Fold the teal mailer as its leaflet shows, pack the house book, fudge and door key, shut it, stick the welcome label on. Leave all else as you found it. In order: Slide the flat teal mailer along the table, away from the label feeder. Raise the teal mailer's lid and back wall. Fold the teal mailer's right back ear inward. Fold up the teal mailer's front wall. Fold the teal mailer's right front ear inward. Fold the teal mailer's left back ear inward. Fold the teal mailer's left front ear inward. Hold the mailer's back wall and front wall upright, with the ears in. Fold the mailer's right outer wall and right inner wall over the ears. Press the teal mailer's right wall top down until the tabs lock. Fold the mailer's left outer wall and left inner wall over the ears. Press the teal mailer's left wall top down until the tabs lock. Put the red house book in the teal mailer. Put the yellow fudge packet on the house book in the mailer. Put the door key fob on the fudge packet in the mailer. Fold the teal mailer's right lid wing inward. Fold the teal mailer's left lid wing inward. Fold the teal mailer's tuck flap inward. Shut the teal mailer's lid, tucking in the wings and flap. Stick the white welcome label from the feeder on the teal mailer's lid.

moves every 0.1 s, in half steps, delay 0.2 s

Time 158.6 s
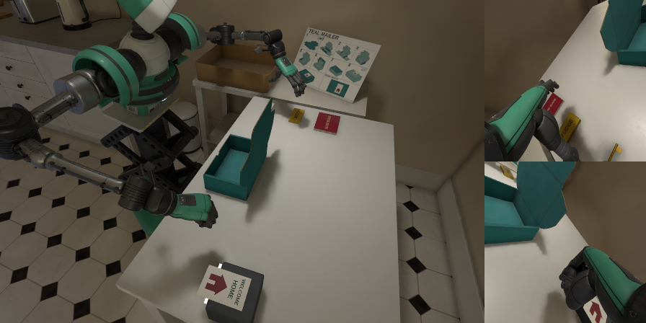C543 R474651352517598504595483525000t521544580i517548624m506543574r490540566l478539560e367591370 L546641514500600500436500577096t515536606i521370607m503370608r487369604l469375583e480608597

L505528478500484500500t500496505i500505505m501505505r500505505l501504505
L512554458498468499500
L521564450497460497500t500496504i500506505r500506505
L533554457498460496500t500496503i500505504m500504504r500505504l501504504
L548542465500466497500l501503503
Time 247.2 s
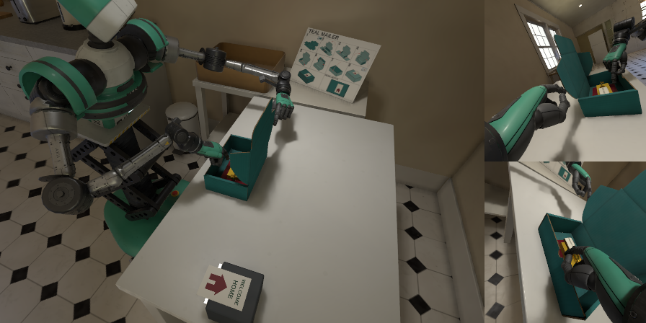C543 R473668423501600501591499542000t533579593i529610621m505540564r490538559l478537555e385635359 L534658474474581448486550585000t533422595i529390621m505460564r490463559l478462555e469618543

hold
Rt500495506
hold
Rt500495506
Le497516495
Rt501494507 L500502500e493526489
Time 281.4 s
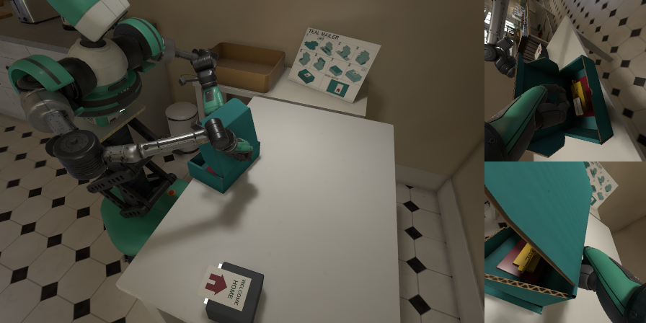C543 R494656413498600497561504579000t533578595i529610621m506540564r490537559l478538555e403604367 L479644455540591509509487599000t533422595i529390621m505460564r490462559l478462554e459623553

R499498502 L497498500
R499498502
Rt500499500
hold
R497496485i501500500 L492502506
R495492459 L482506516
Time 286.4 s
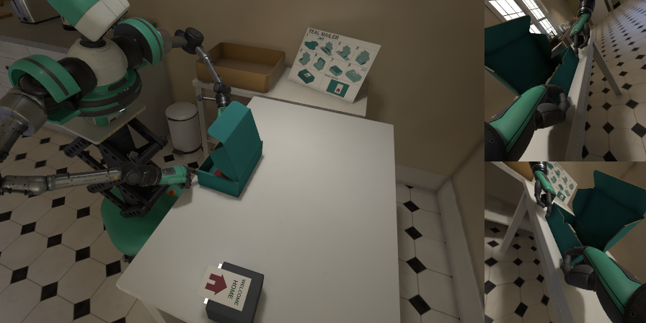C543 R448678407524596513584473546000t533577595i529610622m506540564r490537559l478538555e349608349 L479679476504596472486528595000t533422595i529391621m505460564r490462559l478462554e439611581

R476458438497488503500 L508476540496496499500
R483448431496488505500 L514472543496496499500
R491442433496486507500 L518466541494496500500
R508444441498486509500 L518468531
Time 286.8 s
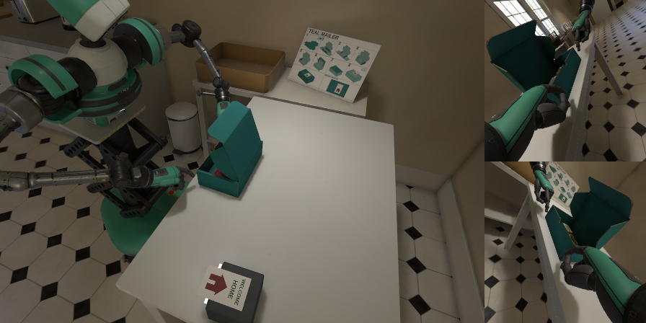C543 R444672398522597513582475551000t533577595i528610621m506540564r490537559l478538555e342602349 L480675483505596471484530594000t533422595i529391621m505460564r490462559l478462554e437603584

R521452450501488508500 L519474521496500499500
R529458454501492508500 L518478515496502499500
R531460453498492509500 L520478514494504500500
R534462456498492509500 L525474511494504500500
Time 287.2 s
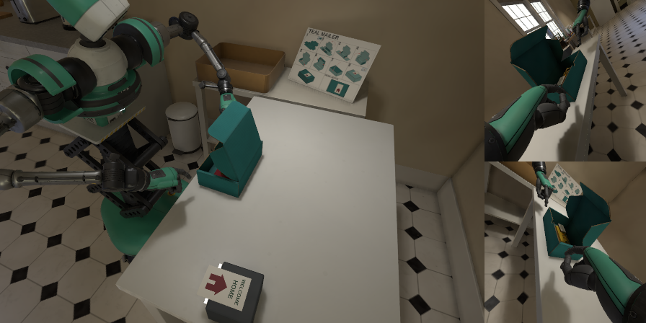C543 R445661387516598514579479558000t533577595i528610621m506540564r490537559l478538555e340598349 L484669489507595469482532593000t533422595i529391621m505460564r490462559l478462554e434595586

R542464459499492507500 L530472507494504500500
R545464462498494506500 L533470504496504499500
R548466462496494507500 L534470503496504499500
R554468467495492506500e571492500 L534476500496504499500
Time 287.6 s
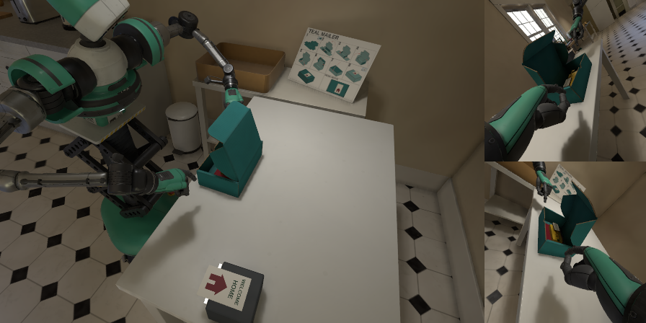C543 R453653378510599514576484563000t533577595i528610621m506540564r490537559l478538555e348599348 L489664491505594465485535592000t533422595i529391621m505460564r490462559l478462554e434594586

R562470473495490506500 L532478496493504499500
R566470477493488505500 L532478493493504499500
R566474480493488505500 L532480493496504499500
R565474484493490505500 L529484490498504499500
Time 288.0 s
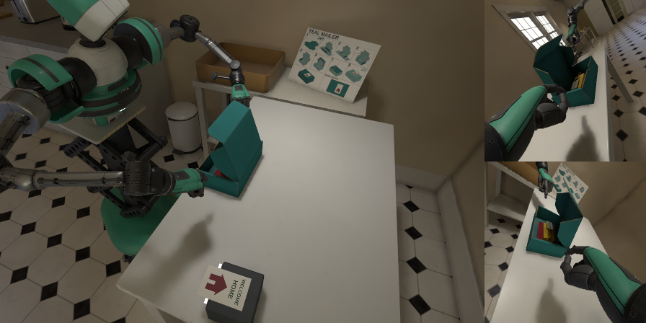C543 R464647371504599511572489568000t533577595i528610621m506540564r490537559l478538555e361598348 L496659490505592461488539591000t533422595i529391621m505460564r490462559l478462554e436598585

R565476492493490505500 L523486488
R562476497492490506500 L520488488497502500500
R563476503492488506500 L523486485
R562474526493484505500e586478544 L529484478500502500500
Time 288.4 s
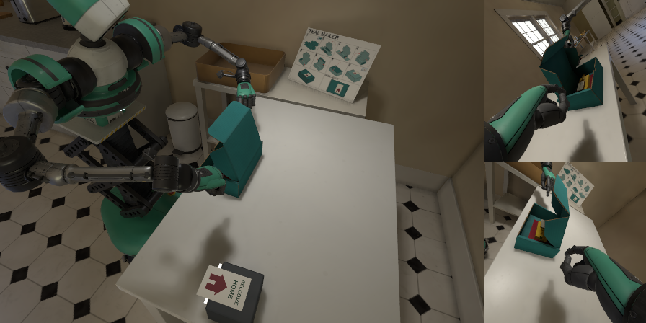C543 R477642368500600507567495574000t533577595i528610621m506540564r490537559l478538555e378597351 L502656488504591460490541591000t533422595i529391621m505460564r490462559l478462554e439603583

R558474552493480505500 L536482470500502500500e530530470
R548478561495482503500 L531486469498502499500e530524470
R538484561496486502500 L523492475498502499500
R529490556497488500500 L516496477
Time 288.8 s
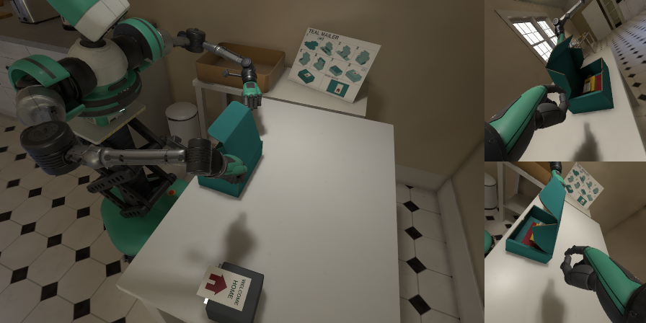C543 R489637375495600502558501582000t533577595i528610621m506540564r490537559l478538555e396593360 L508653483503591458491542590000t533422595i529391621m505460564r490462559l478462554e443609579

R529490558497490500500 L516496477500502500500
R530494564499492502500 L510496485
R529498574
R524500575500498500500 L500498500
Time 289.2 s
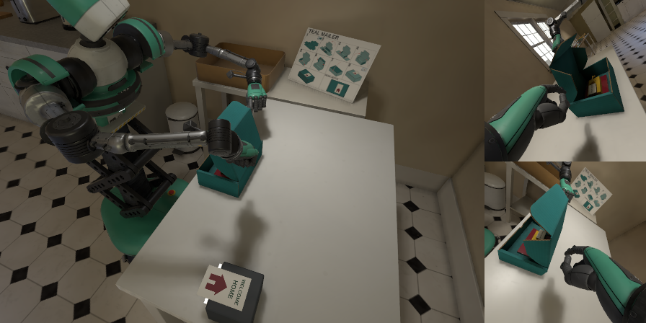C543 R496635387494600500551503586000t533577595i528610621m506540564r490537559l478538555e406592368 L512652478503591458493542590000t533422595i529391621m505460564r490462559l478462554e448613574

R516502565e516494518
R509500539e508494509
R503500515 L500500500
hold
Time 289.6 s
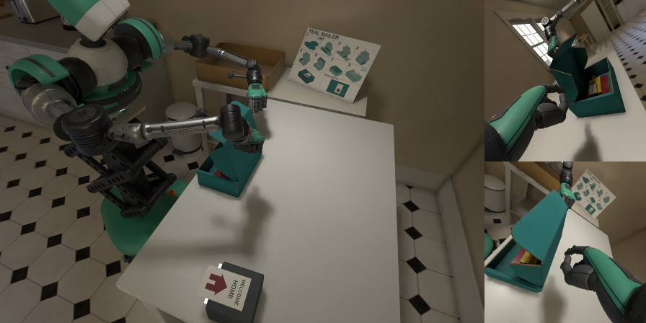C543 R500635401493600499550504587000t533577595i528610621m506540564r490537559l478538555e411591374 L512652478503591458493542590000t533422595i529391621m505460564r490462559l478462554e448614573

hold
hold
hold
R493502512500498500500 L489504507500498500500
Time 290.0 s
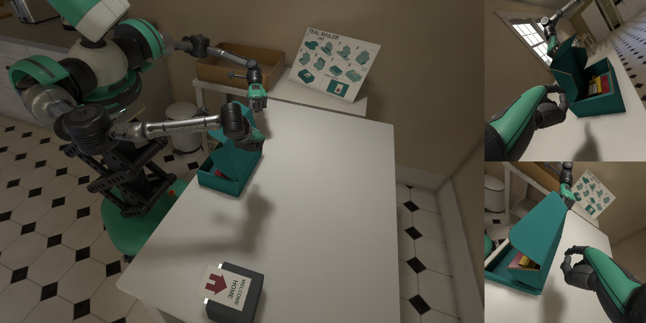C543 R501635401494600500550503587000t533577595i528610621m506540564r490537559l478538555e411591374 L512652478503591458493542590000t533422595i529391621m505460564r490462559l478462554e448614573

R488506521500496500500 L482508509500496500500
R485506524 L479508503
R486502517 L484504491
R487502510498500499500 L484502484
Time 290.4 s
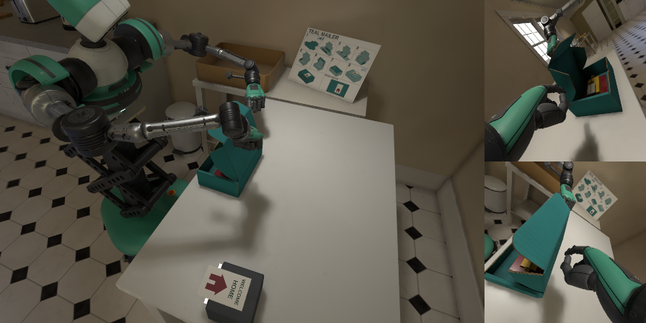C543 R499636404494600499548504588000t533577595i528610621m506540564r490537559l478538555e411591373 L510653479504591458492542590000t533422595i529391621m505460564r490462559l478462554e447613575

R488504508 L486502483
R491502508 L486502486
R495502509 L488502487
R496500507 L489500485
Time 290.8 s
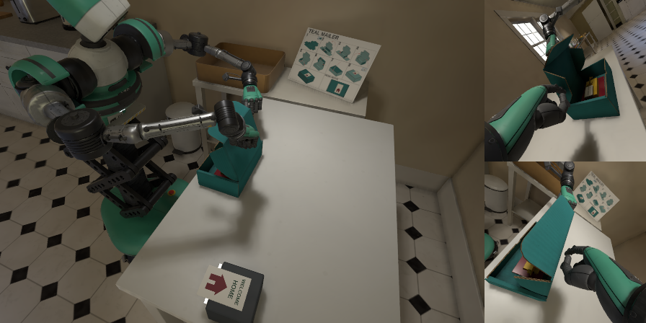C543 R496637406494600499548504588000t533577595i528610621m506540564r490537559l478538555e408592371 L507654476504591458492542590000t533422595i529391622m505460564r490462559l478462554e446613575

R496502505 L490500487
R491502505 L492502491i501499500
R485502506498500499500 L490508497
R481504507498502499500 L489514501i501499499
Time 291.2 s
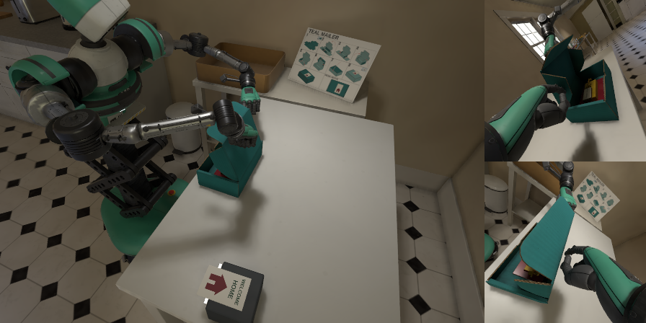C543 R496637408494600499548504588000t533577595i528610621m506540564r490537559l478538555e408592370 L505654473504591458491542590000t533422595i528391622m505460564r490462559l478462554e446613575

R477506509496502499500 L486516504i501499499
R474510512496502499500 L486520507
R473510514497502497500e477492481 L488522508
R475512511497502497500i501500500 L491522508i500499500
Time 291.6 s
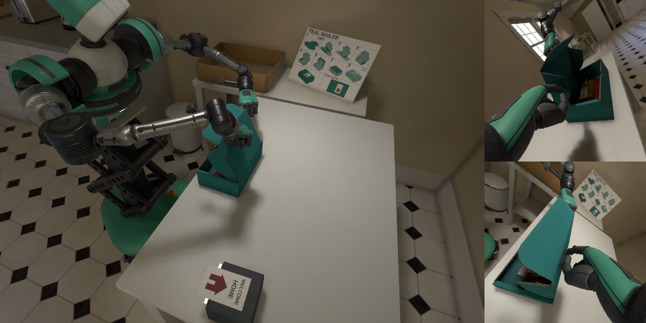C543 R492638409495600496549506587000t533577595i528610621m506540564r490537559l478538555e405592367 L502657474504591458492542590000t533422595i529391621m505460564r490462559l478462554e445613576

R479508509 L492518506
R486506504497500500500i502500501 L496512505
R493502502i502499501
R499500502500500500500
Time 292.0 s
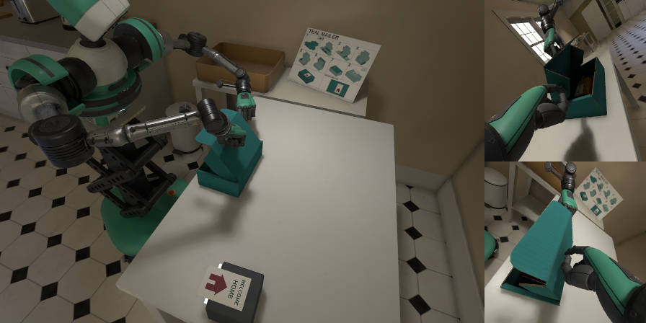C543 R487640411496600495550506586000t533577595i528610621m506540564r490537559l478538555e401591364 L500661475504591458492542590000t533422595i529390621m505460564r490462559l478462554e444613577

hold
Ri502500500 Li499500500
L502498504
Ri502501499 L509500523
L517498545503500500500
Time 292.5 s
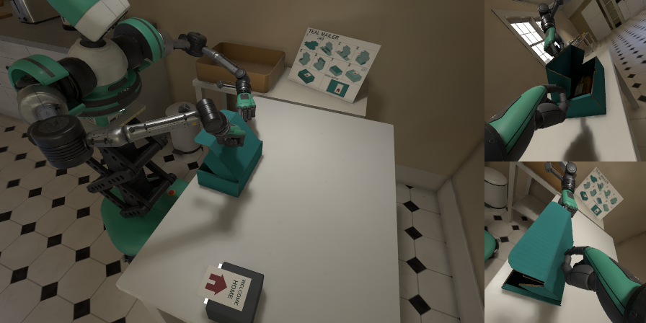C543 R487641411496600495551506586000t533577595i529610622m506540564r490537559l478538555e400591363 L501662475504591458492542590000t533422595i529390621m505460564r490462559l478462554e444613577

L506468549513498500500
Ri501500500 L491434539522496502500
L481422526524496502500i501500500
L482430519520498501500
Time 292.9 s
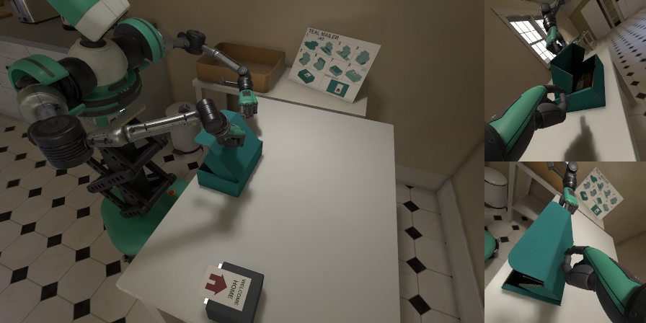C543 R487641411496600495551507586000t533577595i529610621m506540564r490537559l478538555e400591363 L503660482504592461491539592000t533422595i528390621m505460564r490462559l478462554e442610579

Ri500499500 L483438514516498503500
L483436511516498503500
Ri500498501 L467428496523498501500
L450424476530498502500
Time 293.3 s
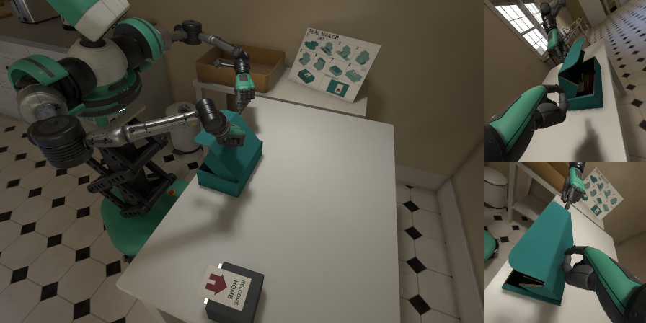C543 R487641411496600495551506586000t533577595i529611621m506540564r490537559l478538555e400591363 L499645487503597474489526596000t533422595i529390621m505460564r490462559l478462554e440601582

L439434449533498501500
L438452427528498500500e568534437
L443476413518498500500e568532432
L448496409
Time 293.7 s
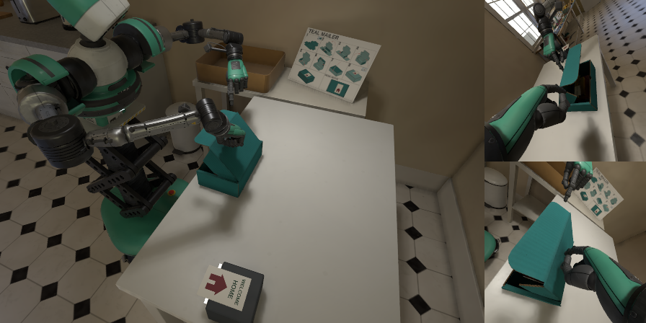C543 R487641411496600495551506586000t533577595i529610621m506540564r490537559l478538555e400591363 L490631483502600492488508599000t533422595i529390621m505460564r490462559l478462554e444601579

Ri500498500 L451510415
L458514423
L465520439
L473522454
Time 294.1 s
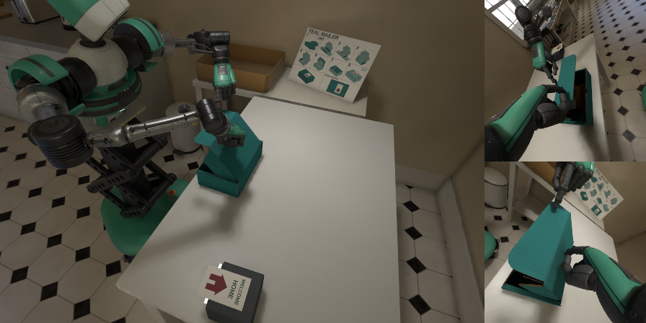C543 R487641411496600495551506586000t533577595i529610621m506540564r490537559l478538555e400591363 L479629466502600501487500599000t533422595i529390621m505460564r490462559l478462554e457608566

Ri500498501 L484522476498500499500
L491522492
L496522502500500497500
Ri500501500 L497522503501502496500
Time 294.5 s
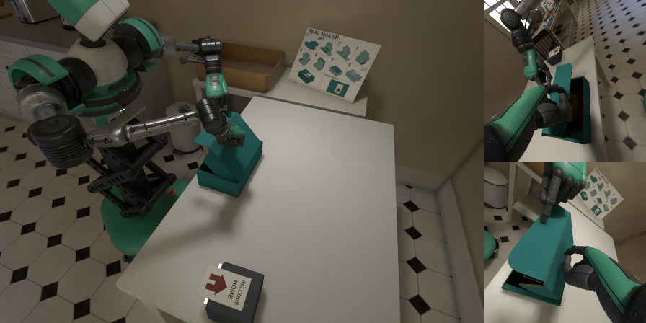C543 R487641411496600495551507586000t533577595i529609621m506540564r490537559l478538555e400591363 L474633456502600500487500599000t533422595i529390621m505460564r490462559l478462554e461612558

L499522502502504494500i499501500
Ri500502499 L500522500505504494500
L501514498
hold
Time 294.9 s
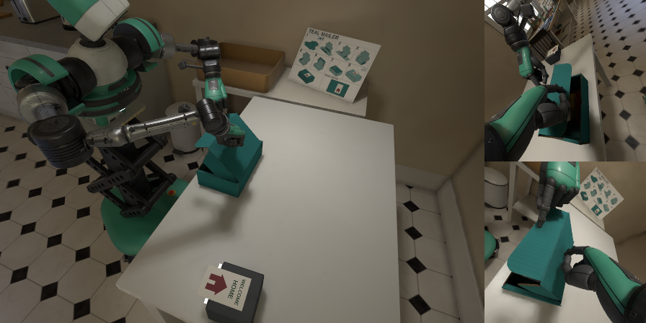C543 R487641411496600494550507586000t533577595i529609622m506540564r490537559l478538555e400591363 L473638456505600501489500599000t533422595i529389621m505460564r490462559l478462554e459613559

hold
Li499501501
R503502500
R518520497501504498500 L497500497
R536542494503506497500 L494498495
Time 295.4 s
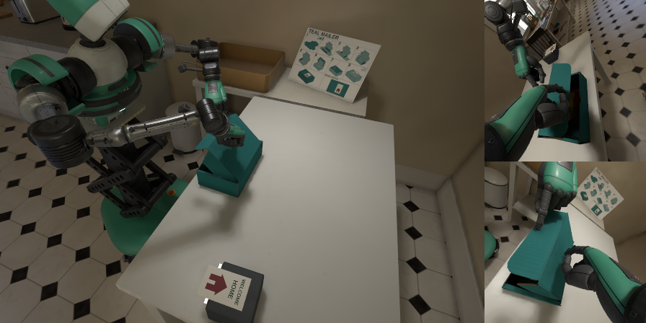C543 R487641411496600494550507586000t533577595i529610621m506540564r490537559l478538555e400591363 L473639456507600502490499599000t533422595i529390621m505460564r490462559l478462554e460614559

R556562489 L495502496503500497500
R567568486500500500500 L500504497504502493500
R568570487496494502500 L501508498506504490500
R559564489492490504500 L501510498506506487500
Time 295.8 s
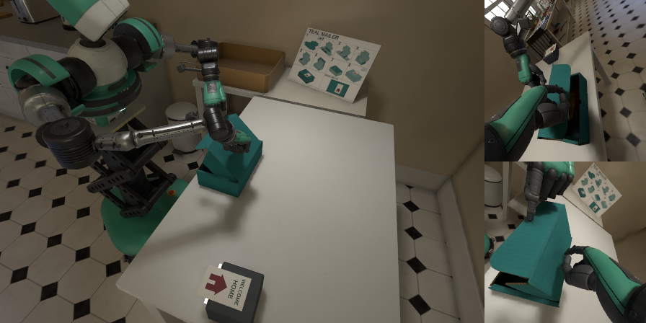C543 R494648410497600496553505585000t533577595i529610621m506540564r490537559l478538555e404595367 L472639455507600503489498599000t533422595i528391622m505460564r490462559l478462554e460614558

R534542494493490502500 L503514497507506485500
R510516501 L504516495507506482500i501500500
R497502500 L505520494508506481500
L508520494508508478500
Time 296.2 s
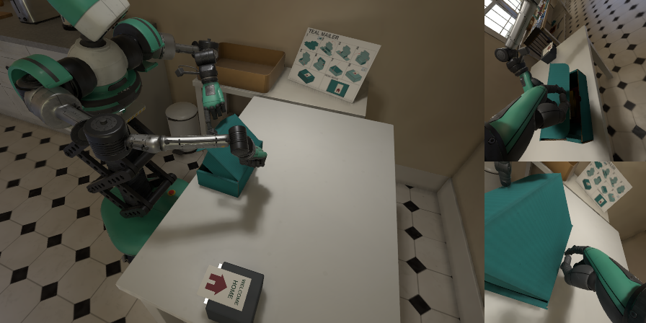C543 R505660408495600493548509587000t533577595i529610621m506540564r490537559l478538555e416602381 L473641455516599506493495600000t533422595i528391622m505460564r490462559l478462554e461614557

Ri501499501 L512518492509508476500i499499499
R499500502 L515514492509508476500
R499500502500500500500 L512512492508508481500
Ri502499500 L511510493506506487500
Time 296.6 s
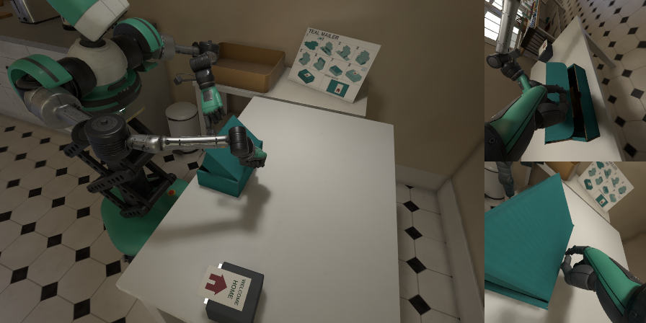C543 R504661408496600492548509587000t533577595i528610621m506540564r490537559l478538555e415602381 L475645454531595510497491600000t533422595i530391622m505460564r490462559l478462554e461615554

R497500500 L508508496504504493500
R493496502500500500500 Li498499500
R482492506505508497500i503500500
R467486511511514493500e456490440 L500502500
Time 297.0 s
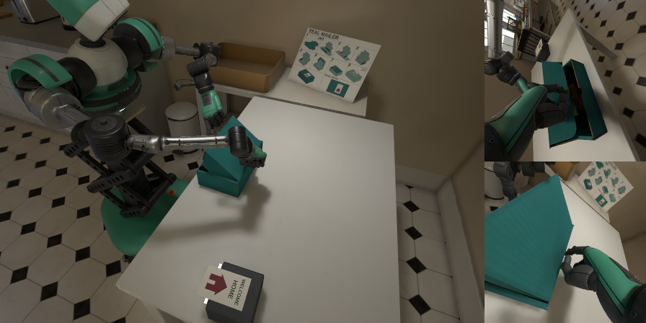C543 R504661408496600492548509587000t533577595i528610621m506540564r490537559l478538555e415602380 L478647453541591512501487599000t533422595i530391621m505460564r490462559l478462554e462616552

R460480513509510495500
R464476514i505499500
R478486510502500501500 Li498499500
Ri503498501 L502502501
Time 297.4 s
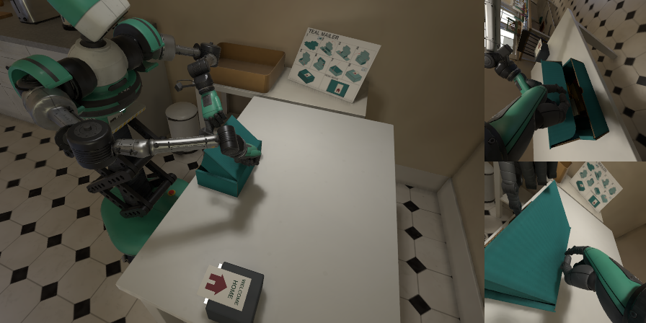C543 R499658410499600497555503584000t533577595i528611621m506540564r490537559l478538555e408600371 L478647453541590511502487599000t533422595i529390621m505460564r490462559l478462554e462616553

hold
Ri503498501
hold
R496506502 L497506503
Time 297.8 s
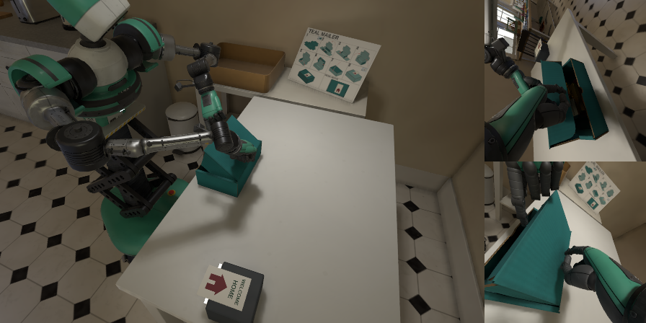C543 R497656411499600498556502583000t533577595i529611621m506540564r490537559l478538555e406599369 L478647453541590511502487599000t533422595i529390621m505460564r490462559l478462554e462616553

R495508503500498500500 L493512505
R492510504501500498500 L491518505
R492512504 L492518504
R492512504500502500500i504498500 L495518503
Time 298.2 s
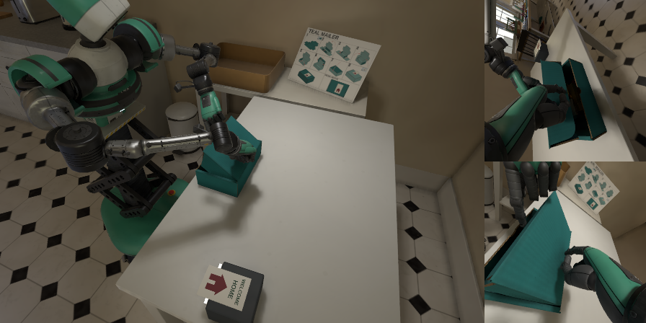C543 R497656411500600499556501583000t533577595i528611621m506540564r490537559l478538555e406599368 L477649453541590511502487599000t533422595i529390621m505460564r490462559l478462554e462617553

R493510505500500500500 L495516503
R495510503i504497501 L496514502
R495510503i504496501 L497512500i499500500
L499512502i499500500
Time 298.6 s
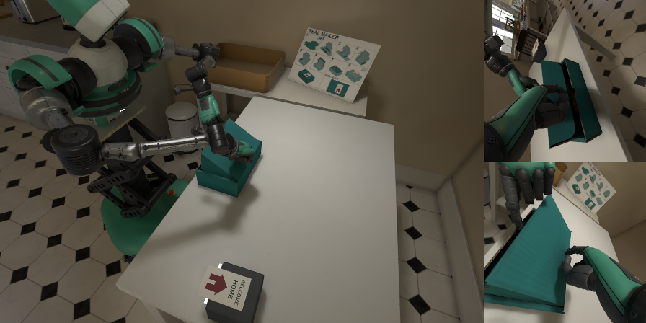C543 R496657412501600500558499582000t533577595i528611621m506540564r490537559l478538555e404600367 L475652454541590512502486599000t533422595i529390621m505460564r490462559l478462554e461618554

R495510503 L499512502
R495510503i504496501 L499512502
R495510503 L500510500
R495510503i504495502 L500508500i498500500
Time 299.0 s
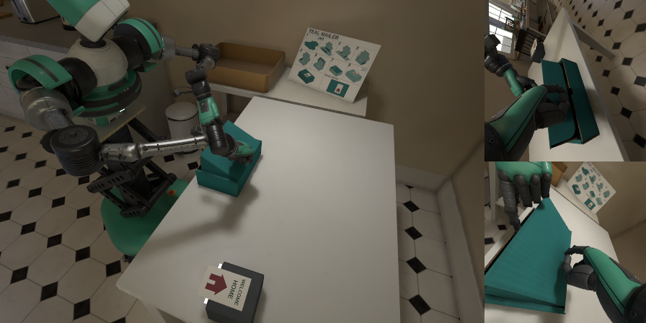C543 R495658412501600501558499582000t533577595i528611621m506540564r490537559l478538555e404600366 L474655454541591512502487599000t533422595i529390621m505460564r490462559l478462554e460619555

L500506500
Ri505495502
hold
hold
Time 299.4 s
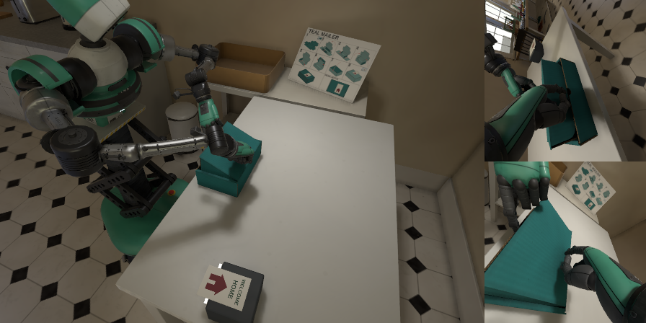C543 R495658412501600501558499582000t533577595i528611621m506540564r490537559l478538555e403601366 L474656454541591512502486599000t533422595i529390621m505460564r490462559l478462554e460619555

R495510503 L502502501
R495512503 L502506501
R495514503 L503508500
Ri505495501 L503508500
R496514502 L503506500
Ri505494501
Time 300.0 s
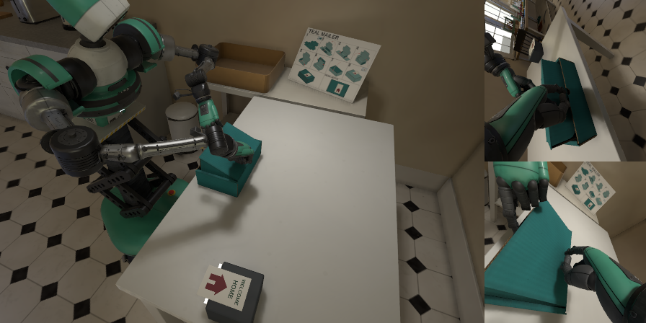C543 R495658412502600501558498581000t533577595i528611621m506540564r490537559l478538555e403601366 L474657454541590512502486599000t533422595i529390621m505460564r490463558l478462554e460620555

Ri505494502
hold
Ri505493502 L502500501
Ri505493502 L492496509497496503500i498500499
L482492516495492506500r501499501
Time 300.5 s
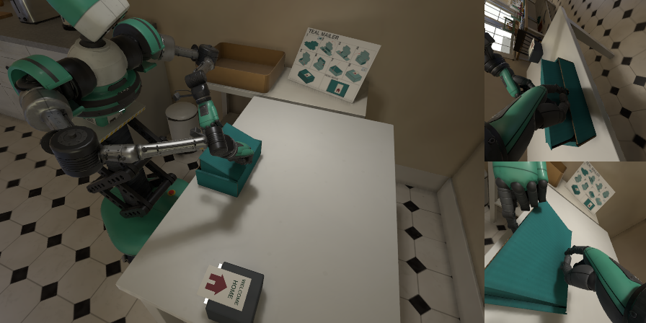C543 R495659412502600501558498581000t533577595i529611621m506540564r490537559l478538555e403601366 L474658454541590512502486599000t533422595i529390621m505460564r490463558l478462554e459620555

R495514503 L479484519492490509500e491484526
L482478519490490512500
R496514502496498505500i502493503 L489470522485488518500i501500501r499500500
Ri501493503 L497466529481486523500i502500501
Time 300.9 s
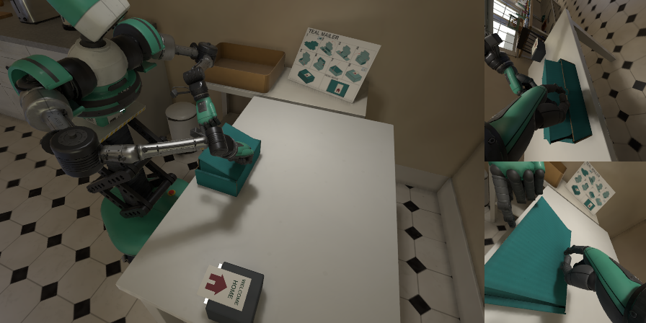C543 R495659412502600502558498582000t533577595i531610621m506540564r490537559l478538555e403601366 L470656457537593510498490600000t533422595i527390621m505460564r491462559l478462554e458618559

R496512502 L507462532477484525500
Ri500493502 L517464533477484525500
Ri500494502 L528470529478484526500
Ri500494502 L536478525481486523500
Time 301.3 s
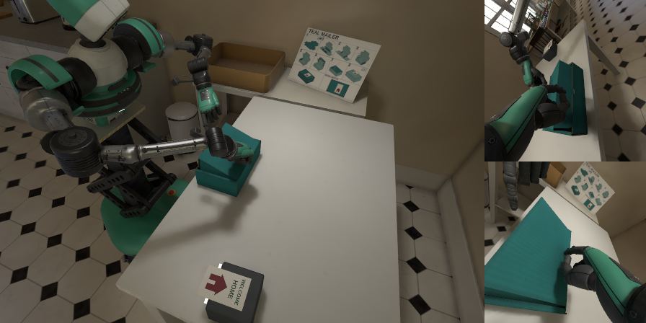C543 R495659412501600502558497581000t533577595i531610621m506540564r490537559l478538555e403601366 L470649462521598499488503599000t533422595i529390621m505460564r490462559l478462554e453612569

Ri500493502 L541494516483488517500
L543510510488492511500
L546528502489494509500
L544538495491496508500
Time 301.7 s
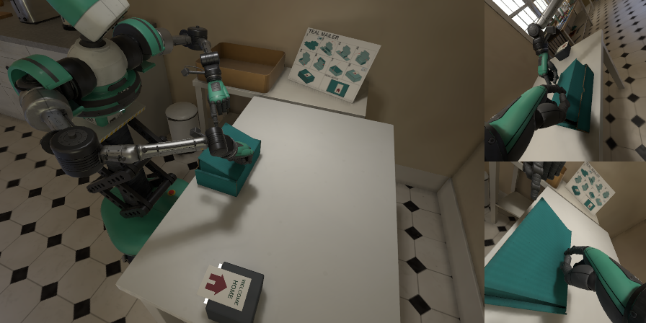C543 R495659412501600502558498582000t533577595i530610621m506540564r490537559l478538555e403601366 L477645466508599488477514596000t533422595i529390621m505460564r490462559l478462554e447606576

L528528495
Ri500493502 L513512497
hold
hold
